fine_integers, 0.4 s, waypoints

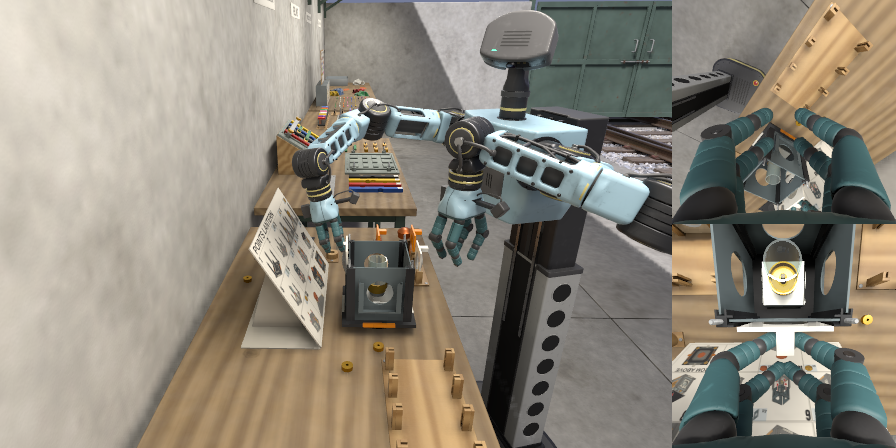R 502 4 194, -24 6 -97, 24 97 0, 12, tips 19 -13 131, 19 16 130, -19 5 130, -19 -5 130. L 325 293 296, 0 0 -100, 93 37 0, 22, tips 19 19 131, 19 -19 131, -19 -19 131, -19 19 131. Base. Camera 715 980 676, -20 -90 -39, -98 22 0
50209,423,19408,-3550,-28740,-416,1208,1864,-1265,13053,1857,1563,13000,-1857,502,13000,-1857,-525,12995,32466,29290,29590,-17567,-26009,26,2160,1854,1859,13142,1857,-1921,13083,-1857,-1926,13106,-1857,1908,13087,0,0,0

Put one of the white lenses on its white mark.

50183,404,14727,-3560,-28716,-378,0,1876,107,12500,1857,-773,11839,-1857,-1554,11739,-1857,1528,11738,32479,29298,29582,-17567,-26007,26,2199,1854,1854,13145,1857,-1921,13091,-1857,-1958,13105,-1857,1982,13091,0,-8,1
